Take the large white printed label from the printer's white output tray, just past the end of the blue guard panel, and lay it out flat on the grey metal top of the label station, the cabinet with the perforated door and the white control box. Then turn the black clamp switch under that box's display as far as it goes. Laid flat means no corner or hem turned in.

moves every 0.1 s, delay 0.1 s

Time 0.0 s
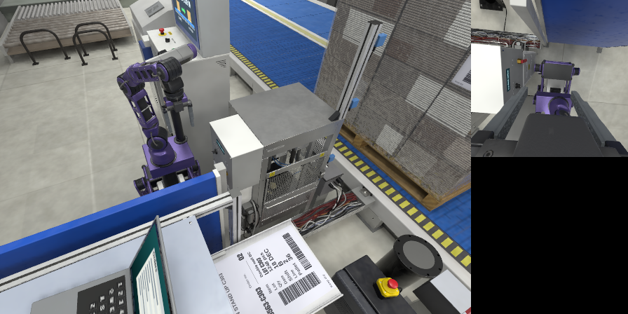C547 R446661440500600500410500457080e386636490

hold
R500500499
R498499497500501499500
R495498492500503498500
R490497486500506496500
R486496481500508495500
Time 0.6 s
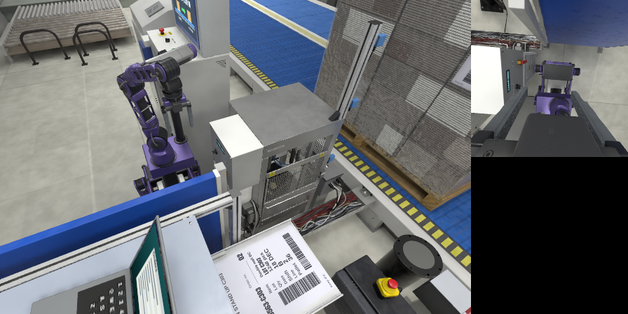C547 R444660438502600500409502460080e385637490

R481494477500509494500
R477492472500512492500
R470491468499514491500e498500502
R462489466497515491500e497500503
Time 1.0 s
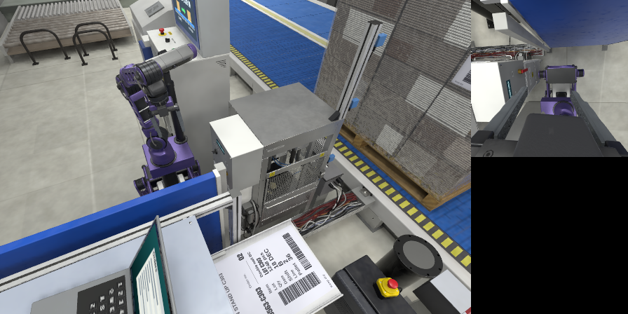C547 R436657427513599500404512475080e384637490

R455487464496517490500e495500503
R446485464494519489500e494500503
R437482466492521489500e493501505
R428479471490522490500e493501505
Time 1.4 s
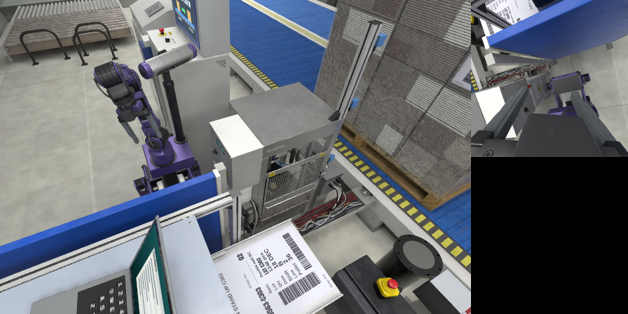C547 R414651411527595488404527500080e381637492

R418476475488524491500e493500506
R410474484487525492500e493500507
R404472495485525494500e494500508
R408469506482517501500e498500508
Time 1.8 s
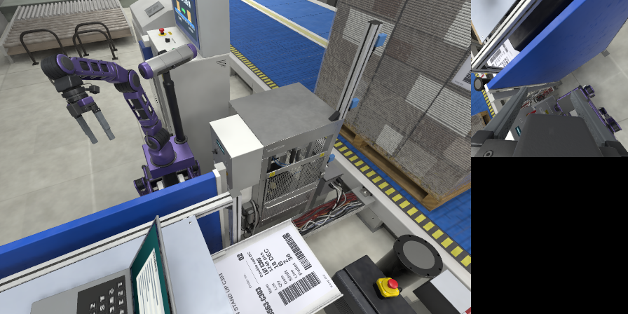C547 R377641401531586460414543528080e379637495

R435471511483501510500e504499502
R472479508487486516500e510498496
R497488501490479517500e515499492
R506493498491476517500e517499489
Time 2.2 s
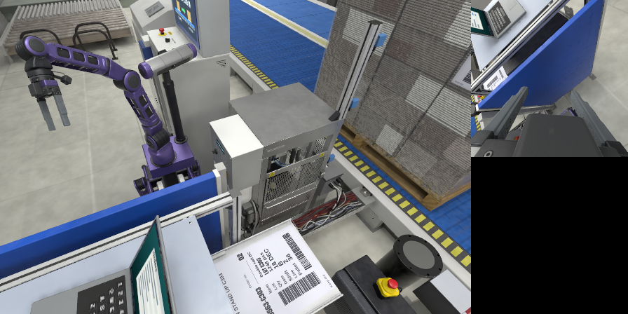C547 R354630404523578442408537514080e382636494

R514498492494477518500e518500486
R524508482500483516500e518501483
R530518475506492511500e516501482
R528523474509498507500e514501483
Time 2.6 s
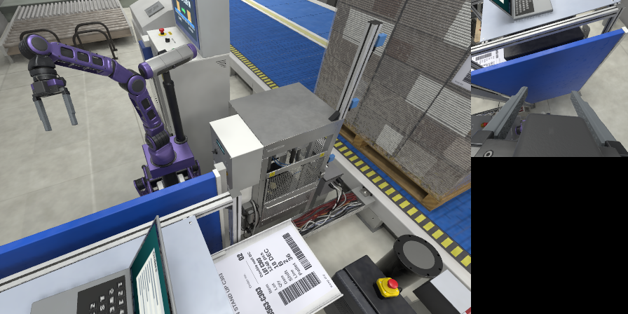C547 R362631399521580444402515485080e390637487

R526523477509499506500e511502484
R524523479508499506500e509503485
R521522480508499506500e508503486
R519521482507499505500e507502487
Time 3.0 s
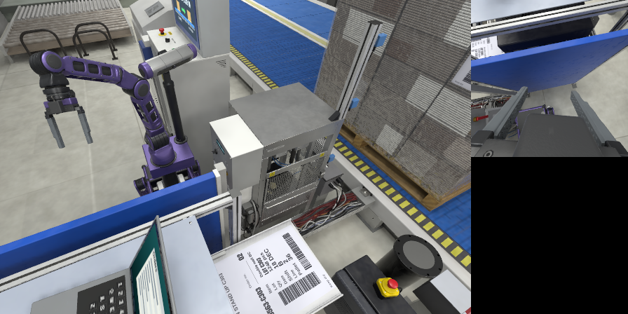C547 R373642389513589456402507484080e394638480

R516520485506499504500e506503489
R514518487505499504500e505503490
R512516488504499504500e504503491
R509514491503499503500e503502492
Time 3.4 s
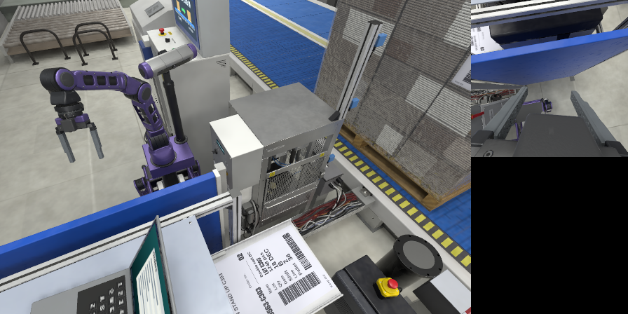C547 R380650383507593464401501483080e396639476

R508511493503499502500e502502494
R505508495502500501500e501501495
R503505496501500501500e501501497
R502502498e500500498
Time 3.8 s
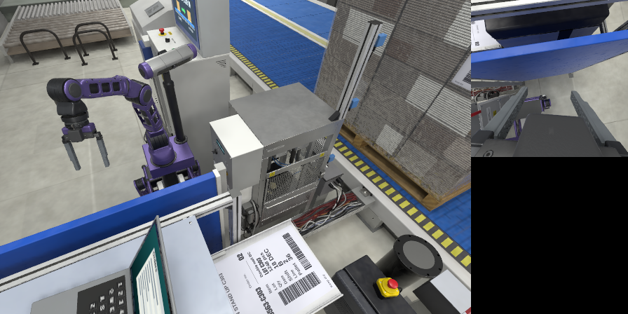C547 R383655380505594468402499482080e397640474

hold
hold
hold
hold
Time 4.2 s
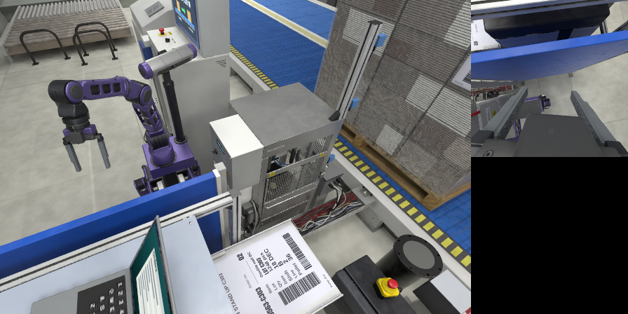C547 R383655379504595468402498482080e397640474

R511501493498495502460
R523501485496491505460
R532502479495488507460
R534502477494486507460
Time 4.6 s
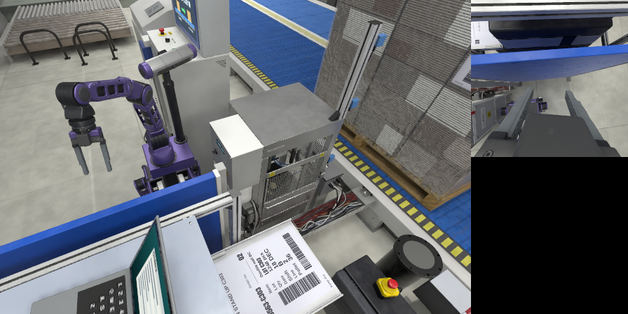C547 R392655374503593464405491470044e400640473

R536501476494485507460
R536501477494485508470
R539501477493484508500
R539501480493484507500
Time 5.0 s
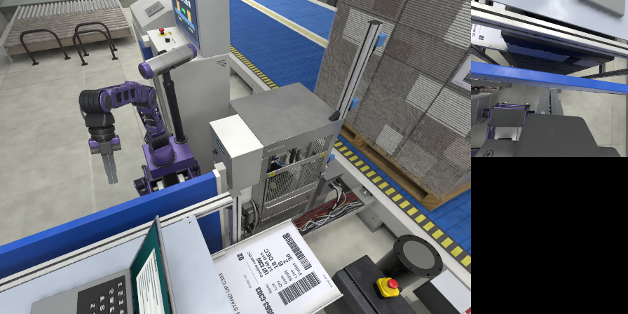C547 R408656364502589455416477451000e405642469

R541500484493484507500
R543500487494485506500
R545500492494484506500
R546500496494484506500
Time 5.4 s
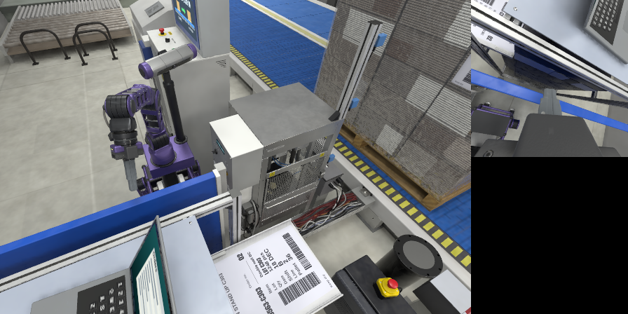C547 R428656359505585448433464435000e410643468

R548498502494484505500
R550499505494483504500
R552499509495483504500
R552497513495483504500
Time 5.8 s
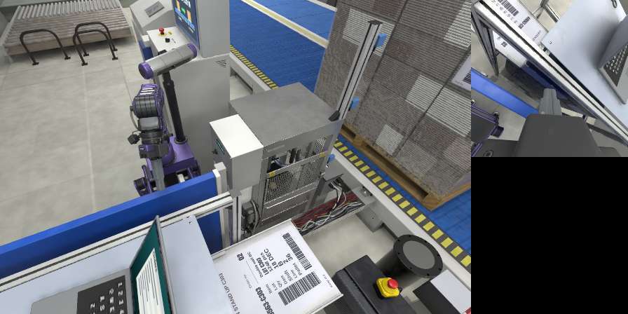C547 R449656361513581443454454424000e413643471

R554498516496483503500
R553498517496483503500
R552501517496484504500
R553503518495483504500e514502507
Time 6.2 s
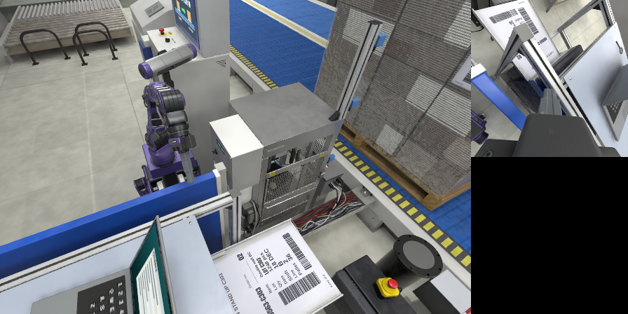C547 R473655369523578442477447418000e417643473

R552506519495483505500e514502506
R551509519496483505500e513503503
R550514519496484506500
R549517520496484506500
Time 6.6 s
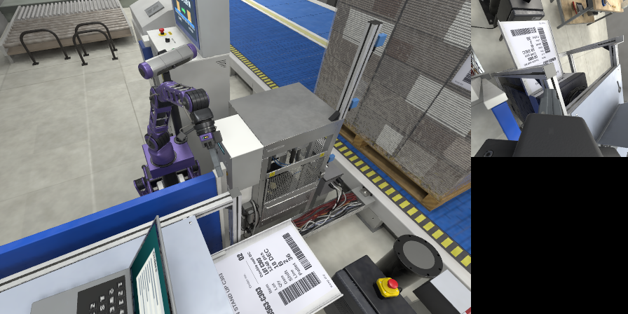C547 R495659378531577444503440420000e424645476

R547521520496484507500
R544525518496485508500
R542530518495485508500
R541533516495485509500
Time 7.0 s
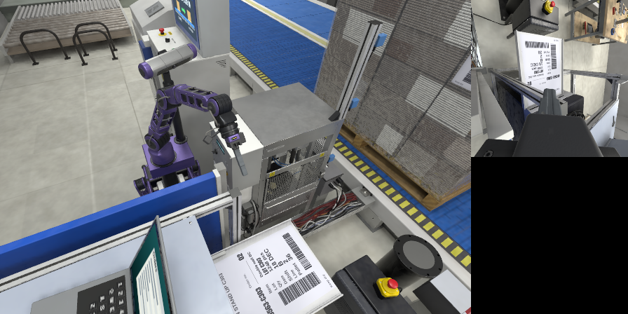C547 R515671387535577447529437428000e430647477

R537535511494487509500
R537539507494487509500
R533542502494488510500
R530544497493489510500
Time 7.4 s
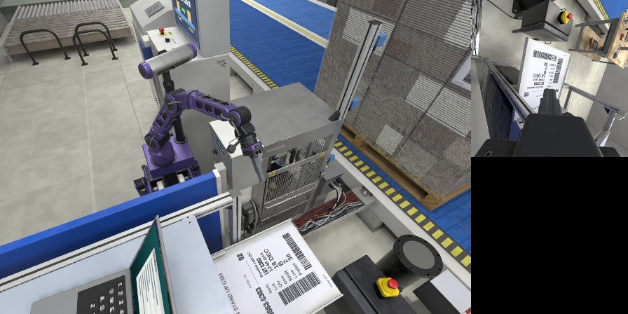C547 R531687390534577446551437442000e439653476

R527546493493491510500
R523546489493492509500
R519547485494493508500
R515548483495494507500
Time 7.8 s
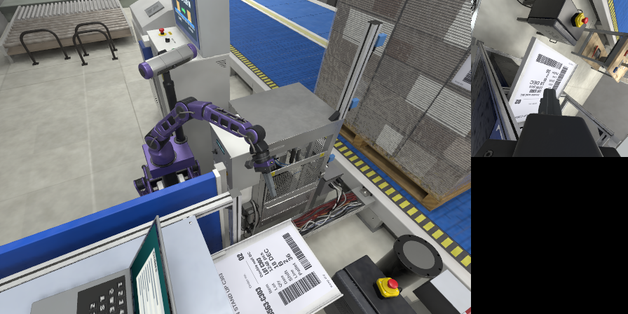C547 R541708386530576443567440456000e450662472

R511548480496495506500
R507548477497496505500e518525487
R502547473499498504500
R499546473500499503500
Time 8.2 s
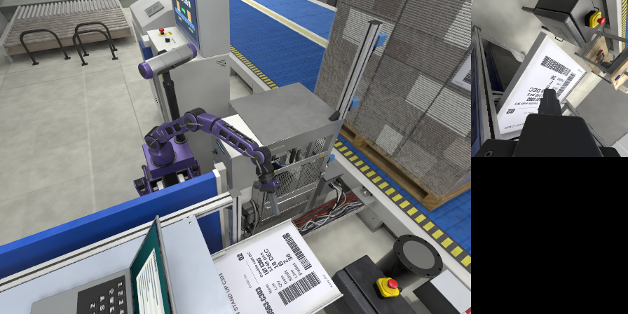C547 R545730376527576441574444462000e457674466

R497542473501500502500
R497539475501500502500
R497532479
R497523485501500500500
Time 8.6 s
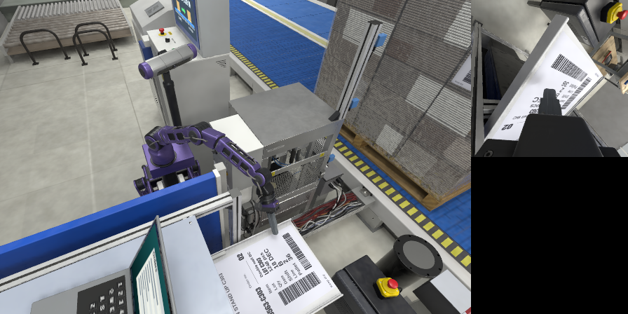C547 R544747365525578442576447461000e461685457

R499511493501500500500
hold
R500500501
hold
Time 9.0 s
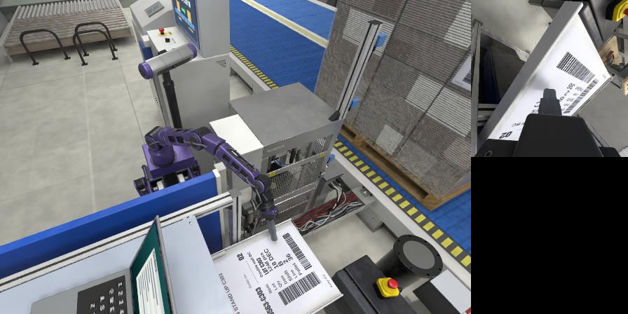C547 R543750363525578443576448461000e461687455

hold
R501502500
R502504500
R501505500
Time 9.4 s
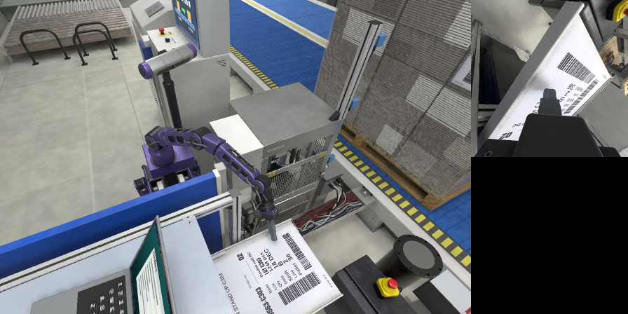C547 R544751363525578443576448461000e461688455

R500505500
R500505500
R501505500
R500500500
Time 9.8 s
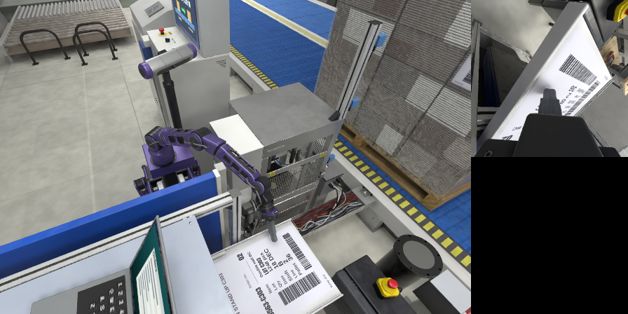C547 R544752363525578443576447461000e461688455

R500500500
hold
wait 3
R501501500
R502502501500500499500
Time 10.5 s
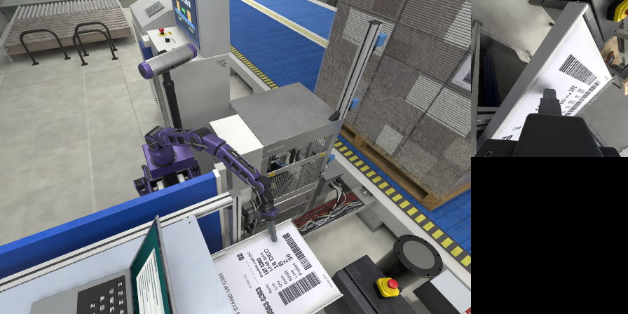C547 R544752363525578443576447461000e461688455

R505502503501500497500
R509502506503500495500
R513502509504500493500
R517502512504500491500
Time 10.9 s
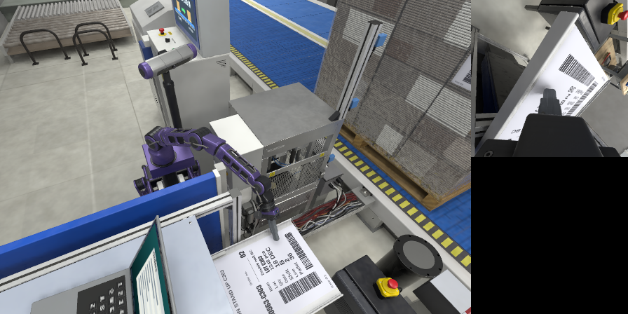C547 R547752366531578445572443459000e461687455

R521502515505501490500
R522502515506501489500
R522502515505500488500
R520502514505500489500
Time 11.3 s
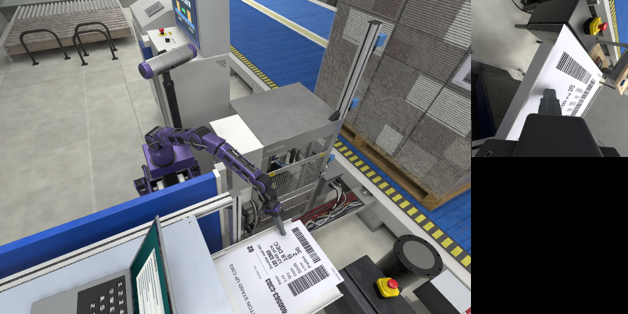C547 R556752372543576451561436454000e461686456

R517502512505500491500
R513501508503500494500
R508501505502500496500
R504501503
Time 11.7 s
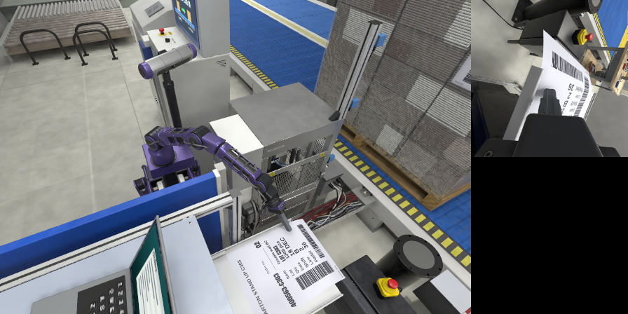C547 R562752377550574455554432450000e460687455

R501501500501500499500
R501501500
hold
hold
R500491501499499500500
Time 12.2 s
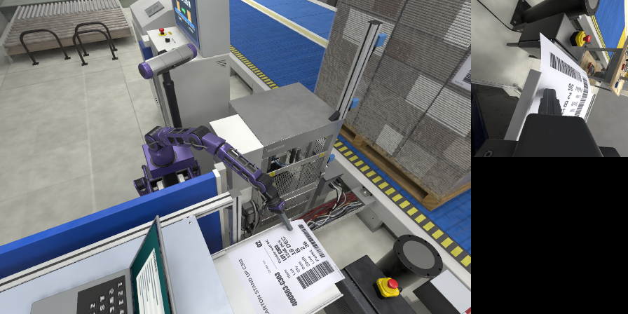C547 R563752377551573455554432450000e460687455

R500482503498498500500
R502480510495494500500
R504485517492490500500
R505489520490488500500
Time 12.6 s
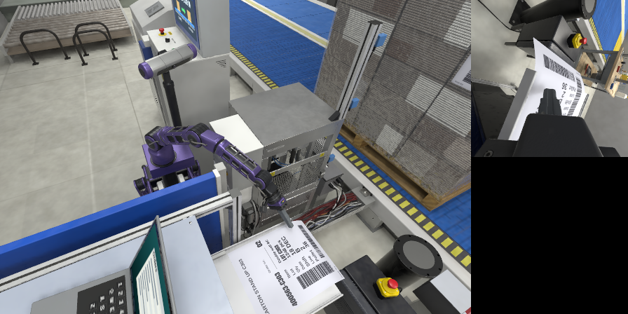C547 R563746380554571455557430457000e458680458

R505491520489487500500
R505493520490487500500
R505495519490488500536
R505502516490488500500
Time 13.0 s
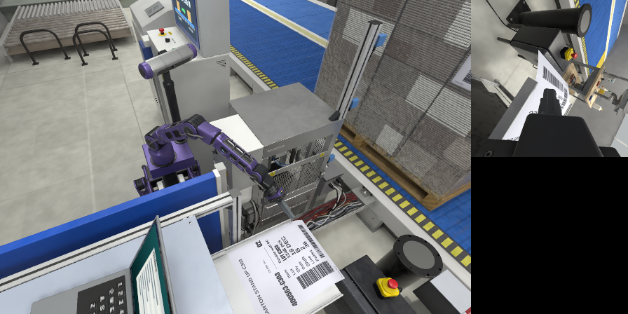C547 R565742389563564455562424481000e454672461

R505510512490487500500
R504516507489487500500
R503519505489487500500
R504520505490487500500
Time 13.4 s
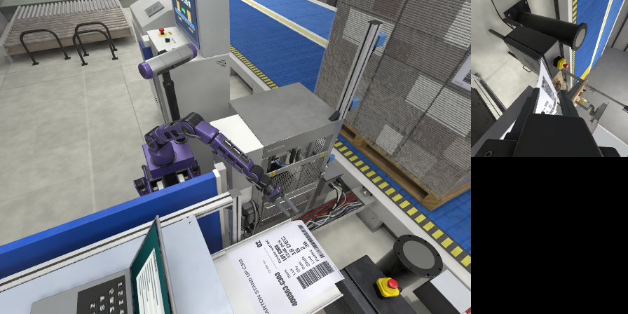C547 R567747394572556459564423506036e452673458

R503519504491488500500
R503516504492490500500
R502513503494492500500
R501507502497496500500
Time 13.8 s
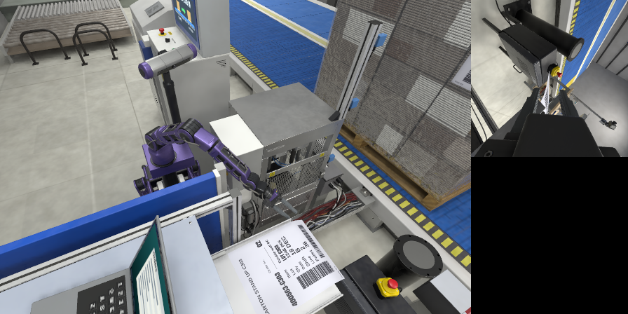C547 R568754396578551464561425526036e451677452

R500502501499499500500
hold
R500500499
R501501498
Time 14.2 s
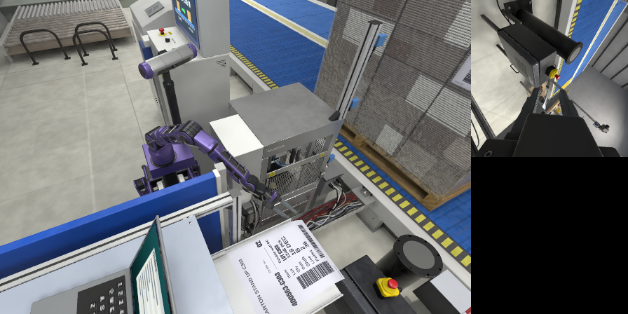C547 R569755396579550465560426529036e451677452

R509506494500501498500
R518513490501501496500
R523516488501501496500
R520514486500501496500
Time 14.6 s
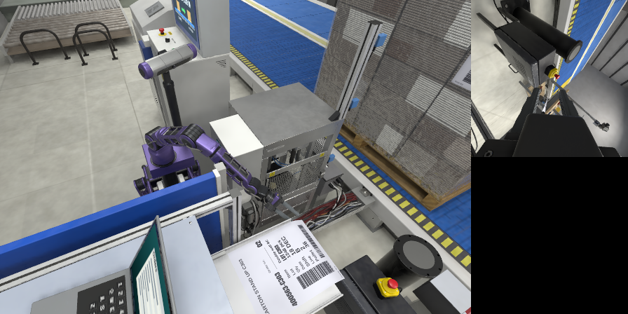C547 R574759393580548465558423528036e456686449

R518512490500501496500
R514510491501501496500
R508505496
R502501498
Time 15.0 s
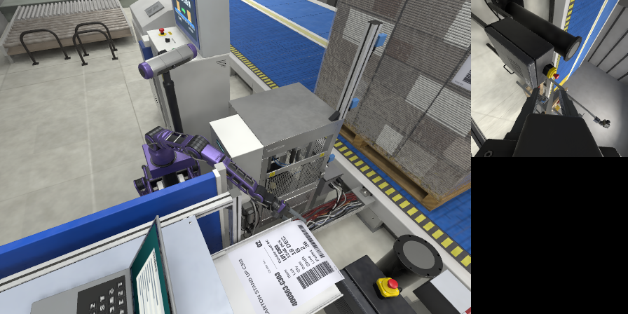C547 R581764389582544464554420526036e459696446

hold
R500500500499500500464
R500500500
hold
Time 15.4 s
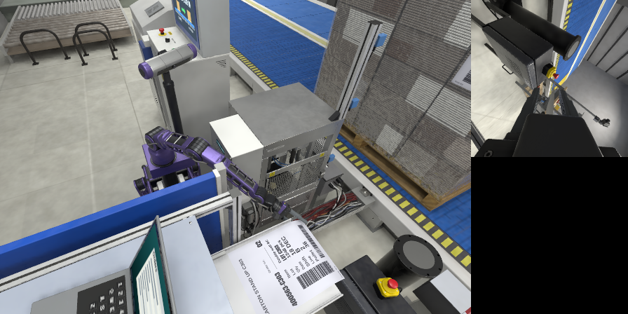C547 R582764389582544464554420527022e459696446

hold
hold
hold
hold
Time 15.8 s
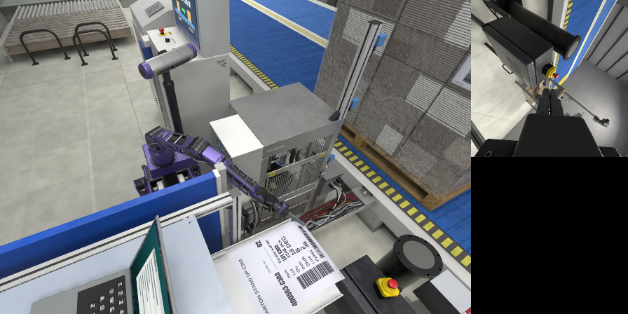C547 R582764389582544464554420527002e459696446

hold
R502490502504502499500
R503478505508504497500
R504467508511505496500
R505463509513506496500
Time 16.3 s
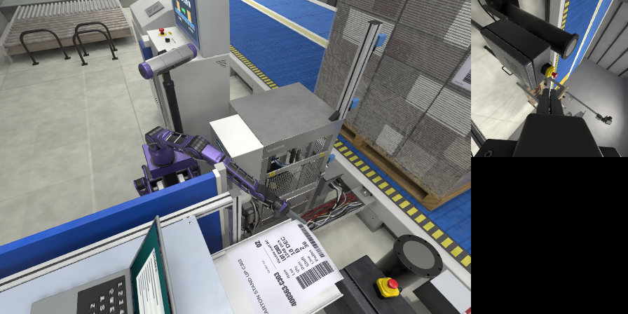C547 R582757390582544464553417518002e458691448

R504458508514506494500
R504454509514506491500
R502454508514505490500
R502455509514504489500
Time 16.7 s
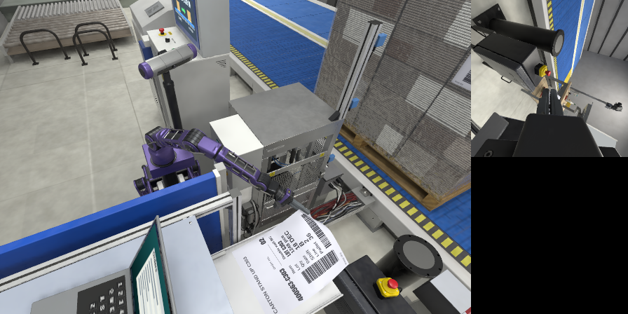C547 R584738394584543466544410495002e454683449

R501455507513504488500
R501455508512504488500
R500455507512504488500
R500455507513503487500
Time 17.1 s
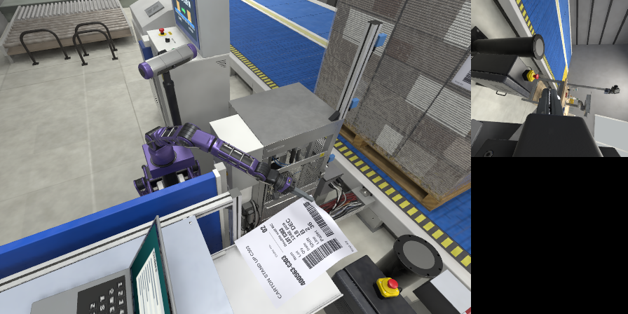C547 R585718398588535468527407474002e448675450

R500456508512503488500
R499455509512502488500
R498455511513501487500
R496456510513500488500
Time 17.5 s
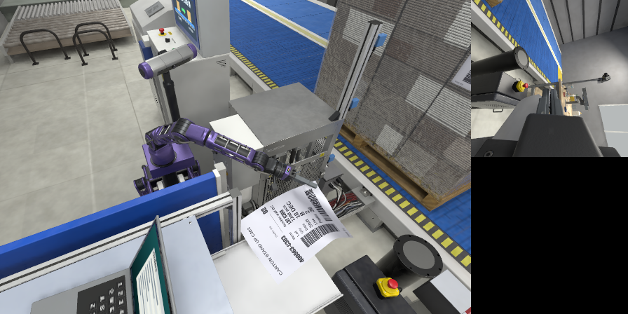C547 R584699402592524470509411456002e443670450

R496455514513497488500
R496456517513495489500
R494458517513494490500
R494459519512493490500
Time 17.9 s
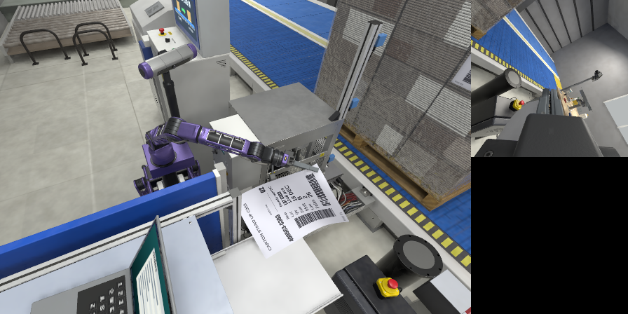C547 R582679408597514478497421438002e435667445

R493462520512491490500
R493465520512489491500
R492466521511488491500e488512481
R491467522510488491500e490513483
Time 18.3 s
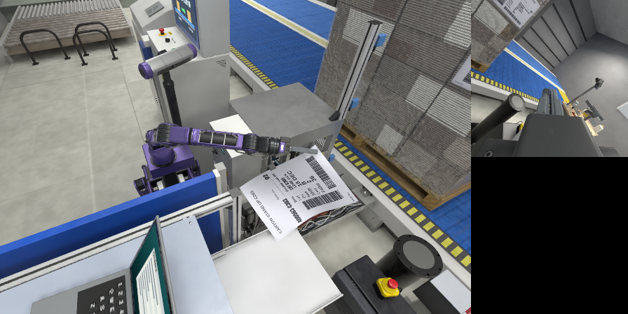C547 R579662417600503494497435424002e429670438

R490468525510488491500
R490468527510488491500
R489467533509488491500
R488470538508489491500
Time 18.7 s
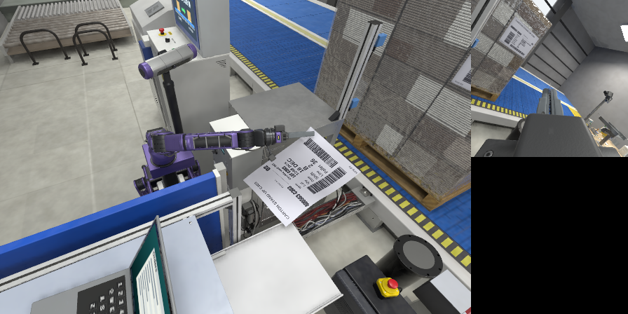C547 R574647429599490511504447415002e426676432

R487475543506491492500
R488480547504494493500
R489487550501497494500
R490493551499500494500
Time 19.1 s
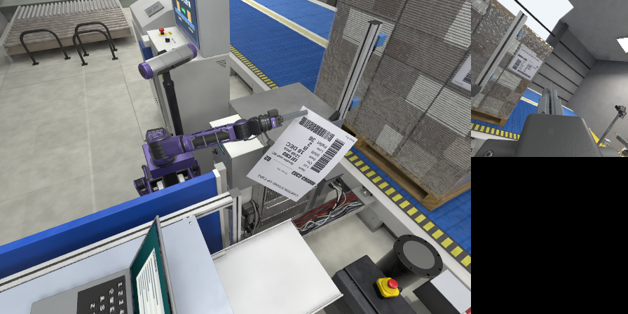C547 R568637448595478521508453412002e423677429

R491498550497502495500
R492502550496503497500
R494506550495504499500
R497509551494504500500e501477520
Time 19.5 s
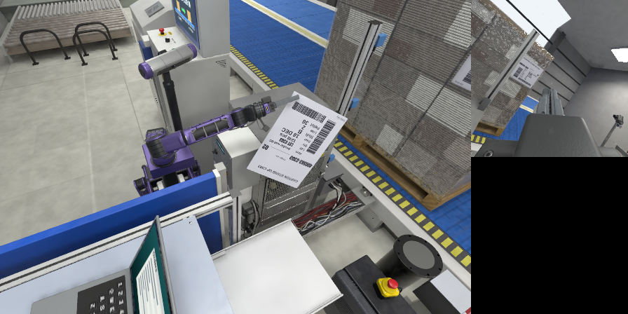C547 R563637470594473519502449414002e421672433

R499512550493505501500e503475524
R501514549493505503500e504471530
R502516549493505504500e505470536
R504519548493506505500e506471542
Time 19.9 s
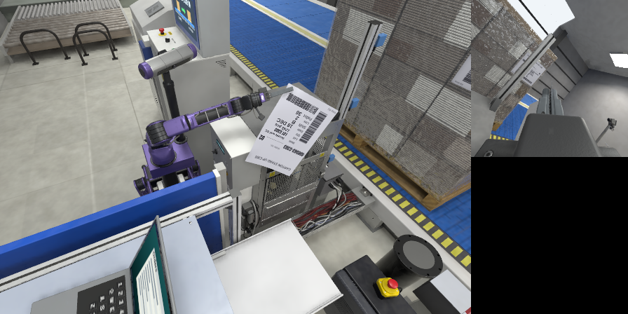C547 R562642492596476515497440420002e423660445

R505520547492506505500e508473545
R506521547491506506500e509475548
R507522545491506507500e512481547
R508523545491507508500e515487545
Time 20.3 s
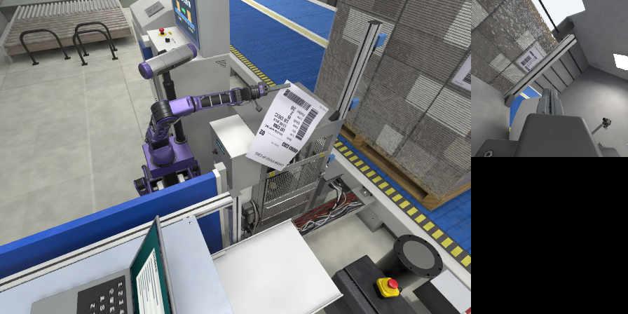C547 R564652513599485508495430429002e427651465

R509524545492507508500
R509524545493506507500
R510525545493505507500
R512526544493505507500e532514526
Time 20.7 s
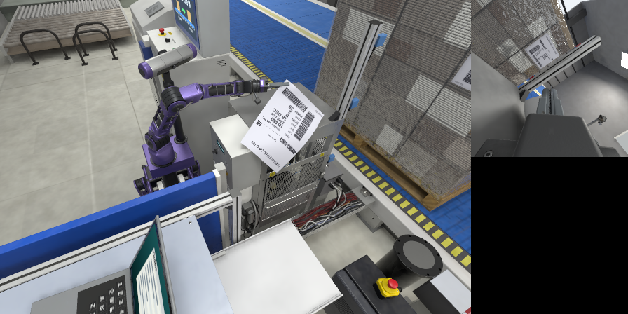C547 R568662533600496500497421438002e437650481

R513526543494504507500e535519526
R514526543495504506500e534521529
R515525543496503505500e533524532
R517526543496503505500e532527534
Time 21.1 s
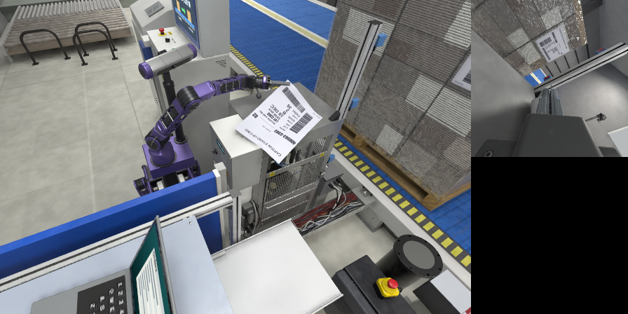C547 R573673552600505493501416446002e452660494

R518524540497503505500
R519524541498502505500
R520525541499501504500
R520524539499501504500
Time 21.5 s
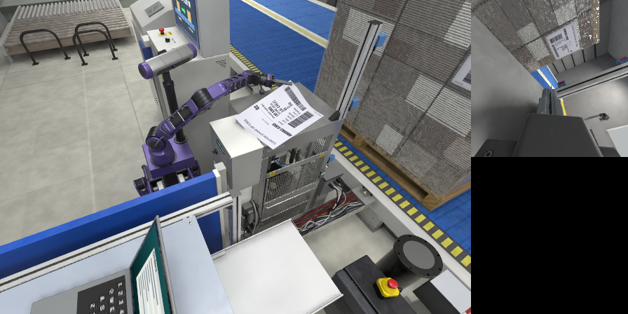C547 R582684570599513489506414449002e464674512

R518522537499501503500
R516520533499501503500
R513515525
R509509517500500501500
